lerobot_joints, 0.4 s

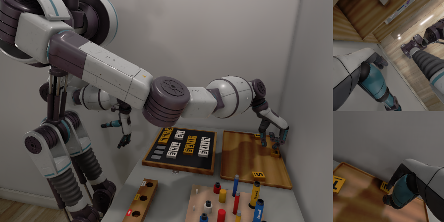R joints 76 4 -77 62 30 -74 69, 841 130 874, -6 -2 -100, 99 -15 -6, 8, tips 21 38 153, 23 78 155, 9 54 93. L joints -31 6 0 140 0 -110 0, 62 233 768, -77 10 -63, -63 -2 78, 119, tips 21 14 152, 30 -130 154, 6 -130 154. Torso joints 542. Base. Camera 603 -848 1374, -20 91 -36, 98 22 1
{"right_j1.pos": 76.4, "right_j2.pos": 4.2, "right_j3.pos": -77.0, "right_j4.pos": 61.5, "right_j5.pos": 29.8, "right_j6.pos": -73.9, "right_j7.pos": 68.8, "right_grip.pos": 7, "right_thumb_x.pos": 21.1, "right_thumb_y.pos": 37.9, "right_thumb_z.pos": 153.0, "right_index_x.pos": 23.3, "right_index_y.pos": 78.3, "right_index_z.pos": 154.8, "right_middle_x.pos": 8.7, "right_middle_y.pos": 54.1, "right_middle_z.pos": 93.1, "left_j1.pos": -31.4, "left_j2.pos": 6.3, "left_j3.pos": 0.0, "left_j4.pos": 140.3, "left_j5.pos": 0.2, "left_j6.pos": -110.0, "left_j7.pos": 0.5, "left_grip.pos": 100, "left_thumb_x.pos": 21.4, "left_thumb_y.pos": 13.5, "left_thumb_z.pos": 151.9, "left_index_x.pos": 29.9, "left_index_y.pos": -129.6, "left_index_z.pos": 153.6, "left_middle_x.pos": 5.8, "left_middle_y.pos": -130.1, "left_middle_z.pos": 154.5, "t1.pos": 541.8, "forward.pos": 0.0, "left.pos": 0.0, "turn_left.pos": 0.0}

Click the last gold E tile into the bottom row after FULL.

{"right_j1.pos": 76.0, "right_j2.pos": 3.8, "right_j3.pos": -77.3, "right_j4.pos": 60.2, "right_j5.pos": 29.4, "right_j6.pos": -73.0, "right_j7.pos": 68.1, "right_grip.pos": 7, "right_thumb_x.pos": 21.1, "right_thumb_y.pos": 37.1, "right_thumb_z.pos": 153.0, "right_index_x.pos": 23.0, "right_index_y.pos": 78.6, "right_index_z.pos": 154.7, "right_middle_x.pos": 8.0, "right_middle_y.pos": 54.1, "right_middle_z.pos": 93.1, "left_j1.pos": -31.4, "left_j2.pos": 6.3, "left_j3.pos": 0.0, "left_j4.pos": 140.3, "left_j5.pos": 0.2, "left_j6.pos": -110.0, "left_j7.pos": 0.5, "left_grip.pos": 100, "left_thumb_x.pos": 21.3, "left_thumb_y.pos": 13.5, "left_thumb_z.pos": 151.9, "left_index_x.pos": 30.0, "left_index_y.pos": -129.5, "left_index_z.pos": 153.6, "left_middle_x.pos": 5.8, "left_middle_y.pos": -130.1, "left_middle_z.pos": 154.5, "t1.pos": 541.8, "forward.pos": 0.0, "left.pos": 0.0, "turn_left.pos": 0.0}
